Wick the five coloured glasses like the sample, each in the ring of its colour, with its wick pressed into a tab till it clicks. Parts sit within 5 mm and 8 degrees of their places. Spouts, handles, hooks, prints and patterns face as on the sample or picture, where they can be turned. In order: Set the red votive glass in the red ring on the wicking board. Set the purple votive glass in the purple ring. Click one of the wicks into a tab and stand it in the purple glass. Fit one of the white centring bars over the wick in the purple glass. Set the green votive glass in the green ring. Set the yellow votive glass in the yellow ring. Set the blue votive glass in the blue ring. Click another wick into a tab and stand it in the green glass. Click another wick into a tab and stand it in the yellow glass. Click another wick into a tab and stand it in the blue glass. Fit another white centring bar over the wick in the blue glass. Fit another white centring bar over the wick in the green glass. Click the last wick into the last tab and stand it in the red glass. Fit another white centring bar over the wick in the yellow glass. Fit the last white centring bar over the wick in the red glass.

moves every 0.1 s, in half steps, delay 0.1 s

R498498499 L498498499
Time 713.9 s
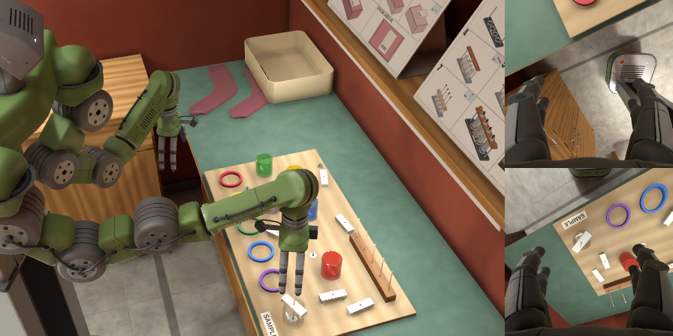C540 R516773481500600500514500599126t518426647i518574647m482574647r482426647e440724469 L429792616500600500486500401126t518574647i518426647m482426647r482574647e387757557

R498494499 L498494499
R498480499e502482499 L498482499e500482500
R498462499e502466499 L498464499e500466500
R497446497e502452499 L498448499e501452502
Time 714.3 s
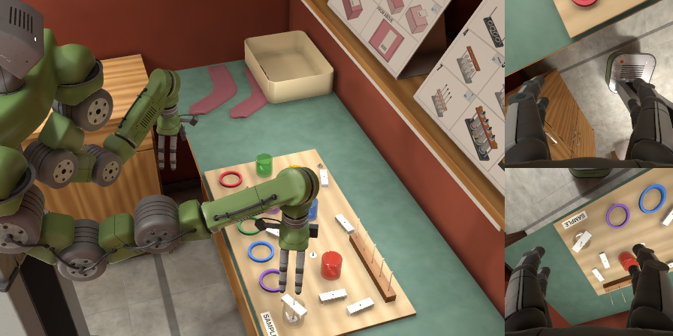C540 R516770481500600500514500599126t518426647i518574647m482574647r482426647e441723469 L429790616500600500486500401126t518574647i518426647m482426647r482574647e387756557

R495446497e502450499 L498444499e501448502
R497446497e502448499 L498446499e501448502
R498452499e502452499 L498450499e500454500
R498456499e502456499 L498456499e500458500
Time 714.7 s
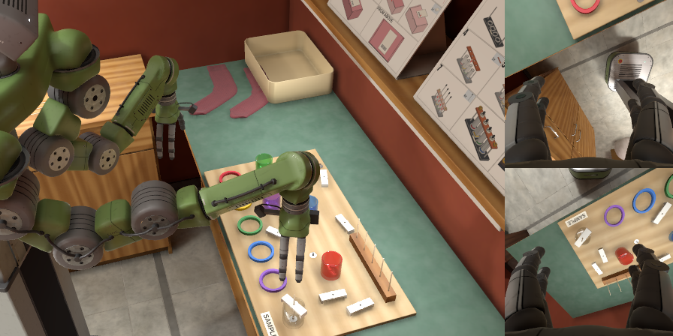C540 R516759481500600500514500599126t518426647i518574647m482574647r482426647e441713469 L429779616500600500486500401126t518574647i518426647m482426647r482574647e387745558

R498464499e500462500 L498462499e500464500
R498474499e499470498 L498474499e498472499
Le500488500
Re499496498 Le500498500
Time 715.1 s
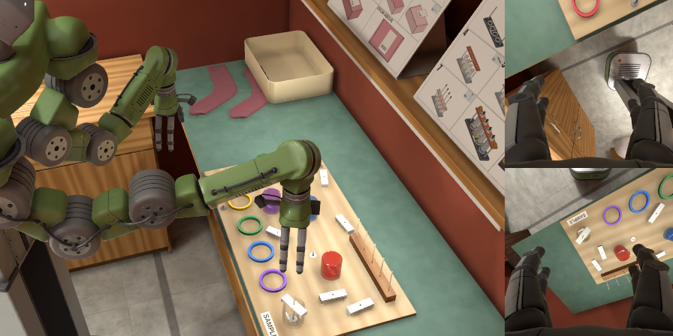C540 R516753481500600500514500599126t518426647i518574647m482574647r482426647e441704469 L429773616500600500486500401126t518574647i518426647m482426647r482574647e387737557

hold
hold
hold
R480492495
R460488492
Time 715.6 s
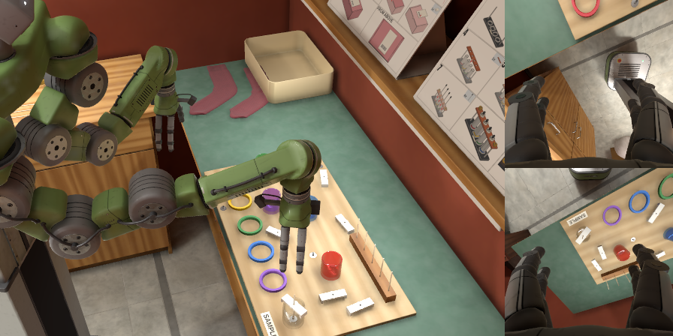C540 R516753481500600500514500599126t518426647i518574647m482574647r482426647e440705469 L429773616500600500486500401126t518574647i518426647m482426647r482574647e387737557

R438494488
R428502487
R438512488
R460518492
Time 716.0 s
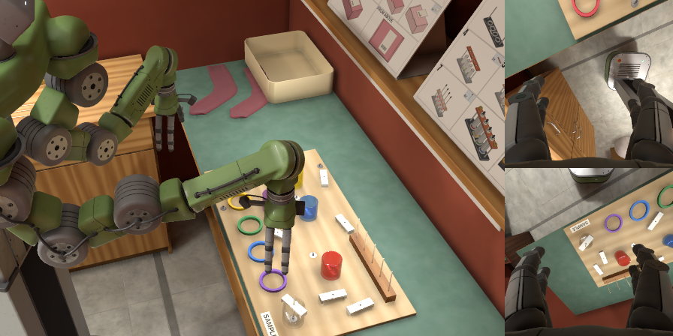C540 R504752479501600500514500599126t518426647i518574647m482574647r482426647e428710468 L429773616500600500486500401126t518574647i518426647m482426647r482574647e387737557

R482516497
hold
hold
hold
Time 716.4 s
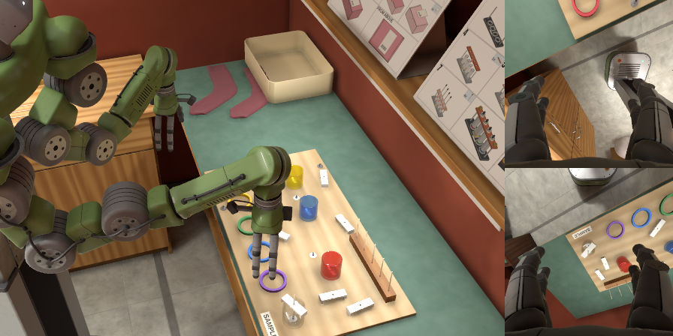C540 R501755479500600500514500599126t518426647i518574647m482574647r482426647e427711467 L429773616500600500486500401126t518574647i518426647m482426647r482574647e387737557

hold
hold
R493498498
R493496496
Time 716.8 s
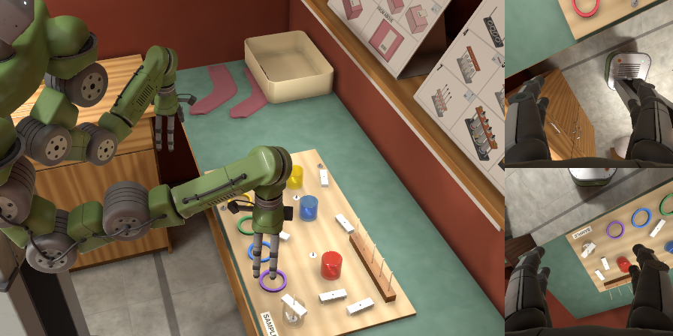C540 R501755479500600500514500599126t518426647i518574647m482574647r482426647e427711467 L429773616500600500486500401126t518574647i518426647m482426647r482574647e387737557

hold
hold
hold
hold
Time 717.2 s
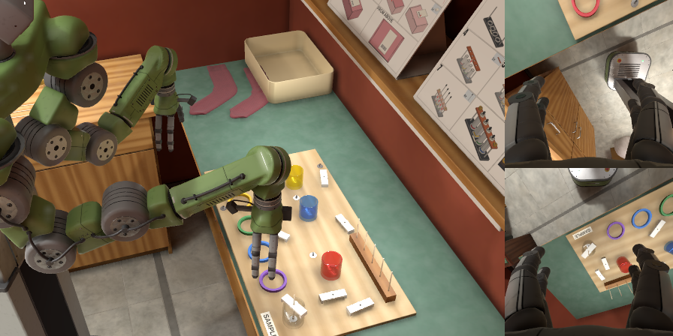C540 R500754479500600500514500599126t518426647i518574647m482574647r482426647e426711467 L429773616500600500486500401126t518574647i518426647m482426647r482574647e387737557

B501500501
B506502508
B516504520
B527507534
B537510546
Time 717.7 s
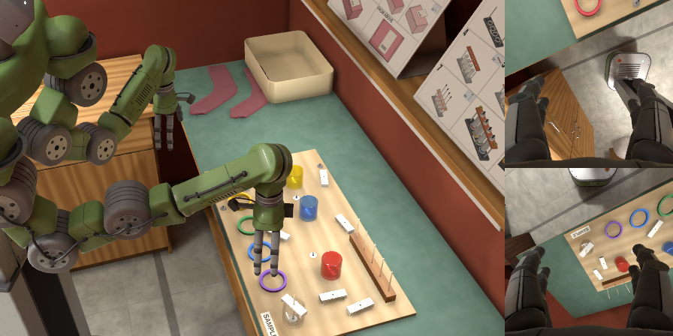C540 R502754482500600500512500599126t518426647i518574647m482574647r482426647e430711469 L428772617500600500488500401126t518574647i518426647m482426647r482574647e388737558

B545513556
B550515563
B553516567
B553516567
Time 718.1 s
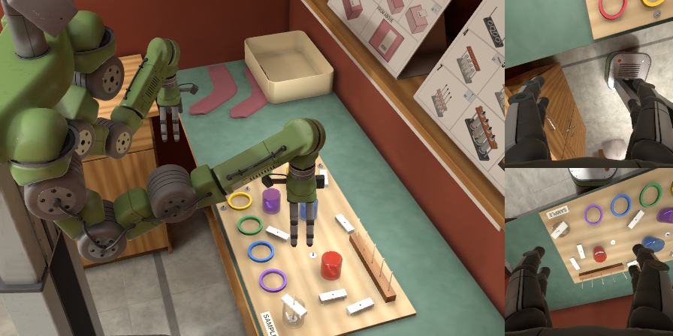C540 R527755511500600500494500600126t518426647i518574647m482574647r482426647e460711488 L430772631500600500506500400126t518574647i518426647m482426647r482574647e401737568

B550515564
B545513558
B538511548
B530508538
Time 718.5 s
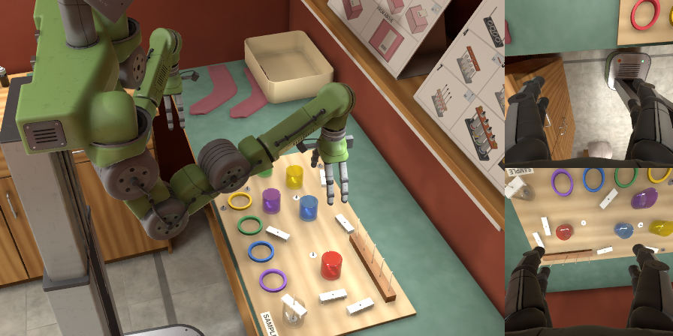C540 R543755541500600500479500598126t518426647i518574647m482574647r482426647e477711504 L429773645500600500521500402126t518574647i518426647m482426647r482574647e409737575

B519505524
B508502511
hold
hold
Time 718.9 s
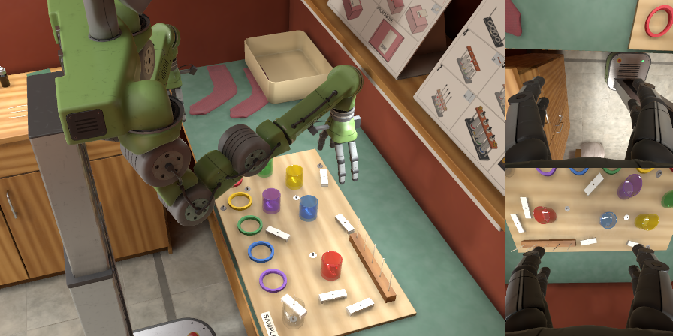C540 R549755557500600499471500596126t518426647i518574647m482574647r482426647e486711514 L427773651500600499529500404126t518574647i518426647m482426647r482574647e413737579

hold
hold
hold
R503512482t500503500i500498500m500497500r500502500
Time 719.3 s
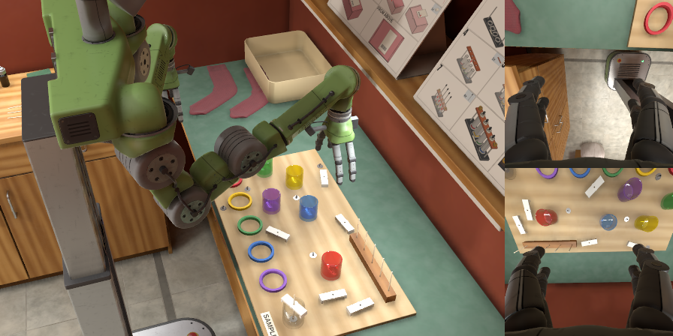C540 R548754555500600500471500596126t518426647i518574647m482574647r482426647e486711514 L426772650500600500529500404126t518574647i518426647m482426647r482574647e413737580

R496522457t500508500i500492500m500492500r500508500
R489546430t500512500i500488500m500488500r500512500
R487566416t500510500i500489500m500489500r500511500
R489580410t500508500i500489500m500489500r500511500
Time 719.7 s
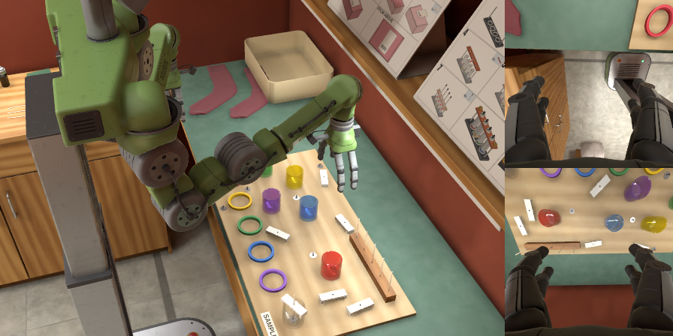C540 R548761547500600500471500596111t518436647i518564647m482563647r482436647e482718507 L427773651500600499529500404126t518574647i518426647m482426647r482574647e413737580

R492584413t500506500i500489500m500489500r500511500
R493588417t500505500i500489500m500489500r500511500
R494586421t500506500i500489500m500489500r500511500 L500500500
R492588421t500507500i500489500m500489500r500511500e471542464
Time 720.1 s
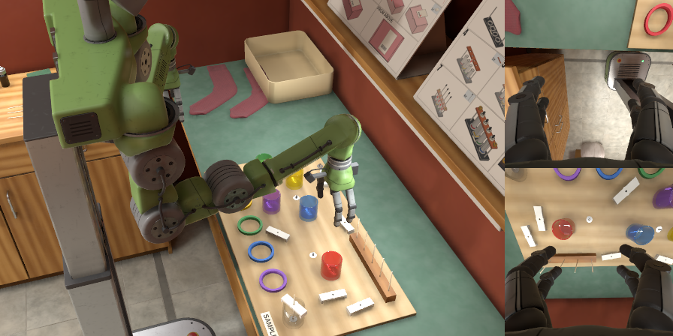C540 R547776531500600500471500596093t518444647i518552647m482552647r482448647e477727500 L426772650500600500529500404126t518574647i518426647m482426647r482574647e413737580

R491586426t500508500i500489500m500490500r500511500
R491576440t500508500i500496500m500496500r500504500
R495560460t500509500i500496500m500496500r500504500
R496536480t500509500
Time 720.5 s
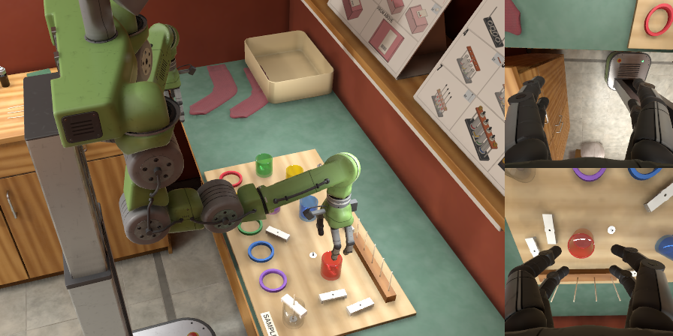C540 R545795516500600500471500596071t518454647i518541647m482541647r482459647e472737493 L426772650500600500529500404126t518574647i518426647m482426647r482574647e413737580

R499516496t500503499i500489498m500489498r500511498
Rt500501500i500499500m500499500r500501500
Rt500501500i500501500m500501500r500499500
R498498499t500502500
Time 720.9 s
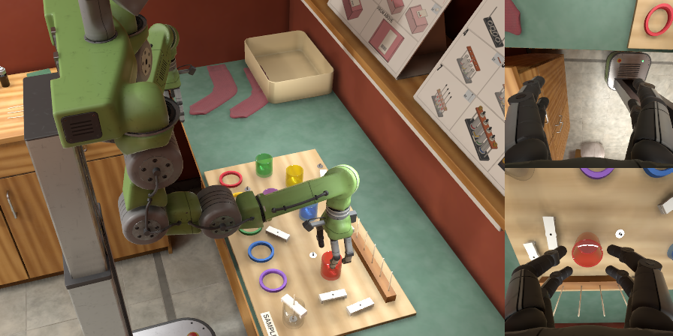C540 R545799515500600500471500596060t518459647i518535646m482535646r482465646e471738493 L427773650500600500529500404126t518574647i518426647m482426647r482574647e413737580

hold
hold
hold
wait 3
R498500501
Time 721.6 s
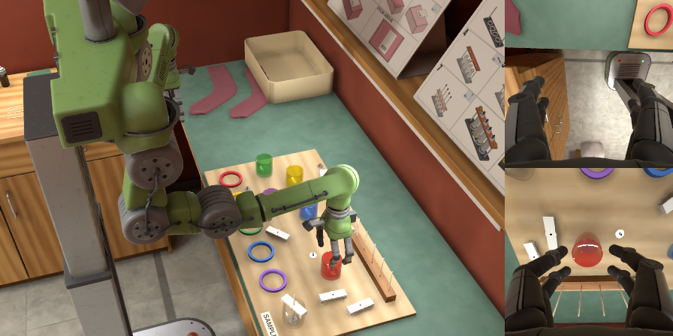C540 R545799515500600500471500596061t518461647i518538647m482538647r482462647e471738493 L427772650500600500529500404126t518574647i518426647m482426647r482574647e413737580

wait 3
R496508495
R492520494
R492532494
R495538497t500503500i500497500m500497500r500503500
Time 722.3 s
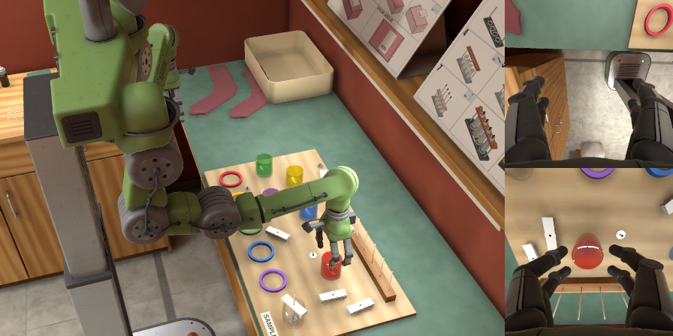C540 R545801514500600500471500596061t518461647i518538647m482538647r482462647e471739493 L427772650500600500529500404126t518574647i518426647m482426647r482574647e413737580

R499534498t500508500i500492500m500492500r500508500
R499524498t500512500i500488500m500488500r500512500
R499512498t500504499i500494499m500494499r500506499
R498504499t500501500i500499500m500499500r500501500
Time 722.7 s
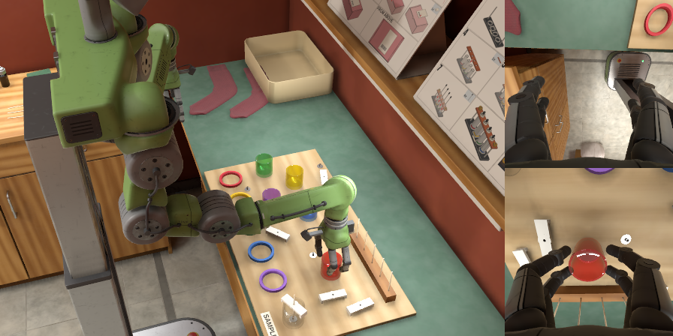C540 R545808514500600500471500596047t518469647i518532647m482532647r482468647e471742493 L427772650500600500529500404126t518574647i518426647m482426647r482574647e413737580

Rt500501500i500499500m500499500r500501500
Rt500508499i500490498m500489498r500511498
Rt500514497i500480495m500480495r500520495
Rt500517495i500476492m500475492r500525492
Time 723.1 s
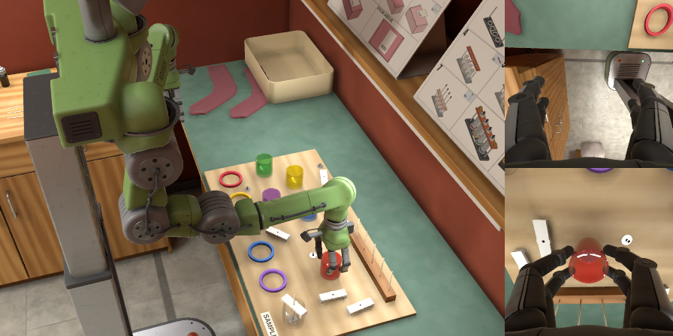C540 R544808514500600500471500596041t518471646i518528646m482530647r482470647e470742493 L426772650500600500529500404126t518574647i518426647m482426647r482574647e413737580

R498496499
R494484502t500512496i500482494m500481494r500519494
R486470508t500508498i500487497m500486497r500514497
R457468525i500488497
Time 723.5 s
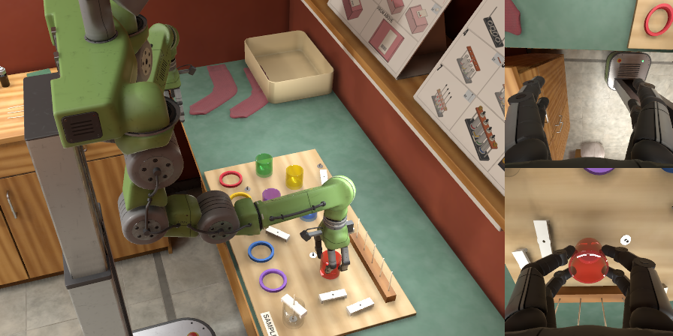C540 R543806515500600500471500596037t519473646i518526646m482528646r482471646e469742493 L427772650500600500529500404126t518574647i518426647m482426647r482574647e413737580

R429474543t499509498i500486496m500484496r500516496
R408482555t499510497i500484495m500482495r500518495
R400486564t499512497i500482495m500481494r500520494e436500493
R398492564i500483495e439500490
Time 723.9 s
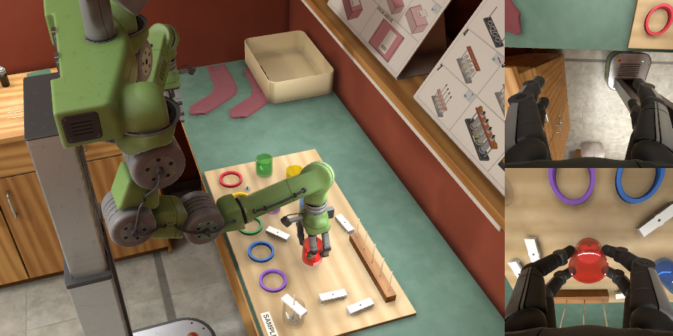C540 R529802523500600500471500596038t519473646i518526646m482528646r482471647e461742492 L426772650500600500529500404126t518574647i518426647m482426647r482574647e413737580

R398494564r500519494e447508488
R399498568t500511497i500484495m500482495r500518495e456514490
R404496573e469512492
R410496579
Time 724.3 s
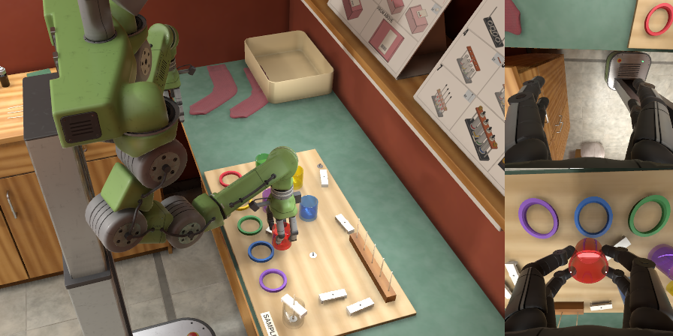C540 R509801537501600499471501596037t519473646i518526646m482528646r482471646e449743490 L426772650500600500529500404126t518574647i518426647m482426647r482574647e413737580

R414496585t500510497i500485496m500483495r500517495
R420496591
R428494597
R438494603t499510497r500518495
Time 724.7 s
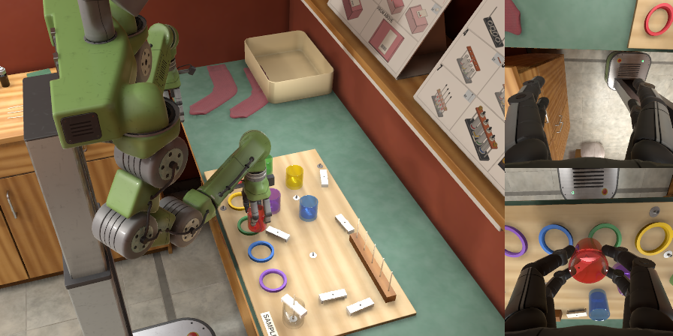C540 R493800555501600499471501596037t519473646i518527646m482528646r482471646e447745492 L426772650500600500529500404126t518574647i518426647m482426647r482574647e413737580

R446494609
R455496613
R460494615
R466494616e515478589
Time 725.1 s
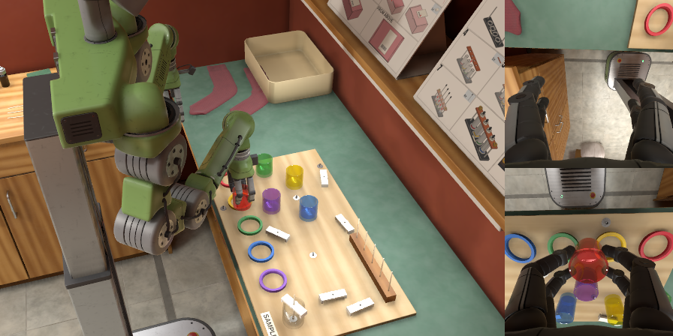C540 R482800577500600499471501596038t519473646i518527646m482528646r482471646e451745505 L426772650500600500529500404126t518574647i518426647m482426647r482574647e413737580

R467494617
R468496615
R469500611
R474508593
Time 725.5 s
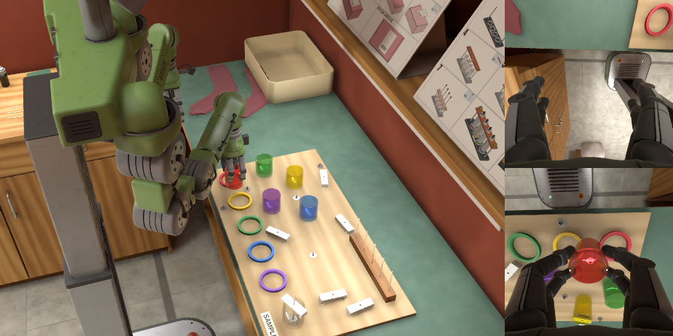C540 R476799600500600498471501596038t519473646i518527646m482528646r482471646e454740525 L426773650500600500529500404126t518574647i518426647m482426647r482574647e413737580

R480514568
R489512536
R495506512
hold
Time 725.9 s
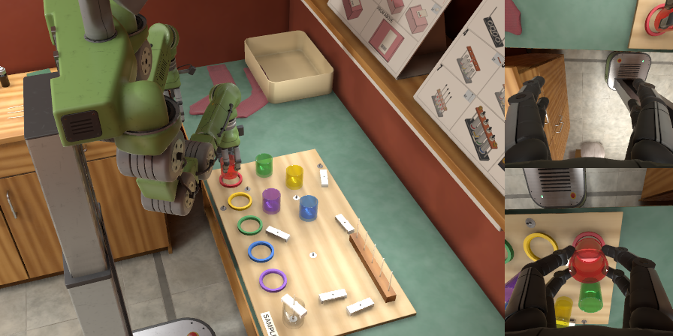C540 R473802613500600499471501596038t519473646i518527646m482528646r482471646e454737538 L426773651500600500529500404126t518574647i518426647m482426647r482574647e413737579

hold
R499496498502500499500
hold
hold
